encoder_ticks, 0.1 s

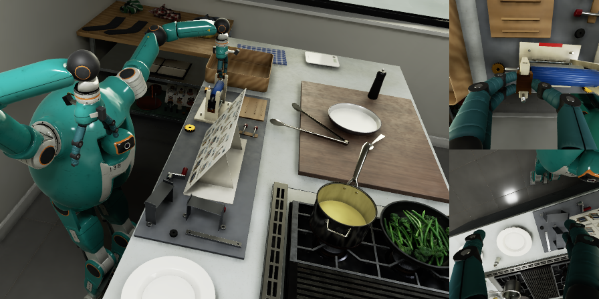R joints 4 143 42 93 -31 108 128, 277 -265 405, 0 0 -100, 0 100 0, 126, tips 0 -75 146, 12 74 147, -12 74 147. L joints 105 129 -93 83 -78 96 -102, 217 697 190, 9 3 -100, 22 -97 -1, 20, tips 0 19 145, 12 -18 146, -12 -18 146. Torso joints 485. Base. Camera 882 -884 1078, -28 73 -62, 90 43 10
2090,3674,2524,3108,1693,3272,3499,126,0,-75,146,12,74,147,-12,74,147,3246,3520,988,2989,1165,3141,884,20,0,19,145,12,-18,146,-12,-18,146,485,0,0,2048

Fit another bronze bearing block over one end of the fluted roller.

2090,3674,2523,3108,1693,3272,3499,126,0,-75,146,12,74,147,-12,74,147,3269,3526,955,3000,1157,3127,887,5,0,3,139,12,-5,142,-12,-6,142,485,0,0,2048
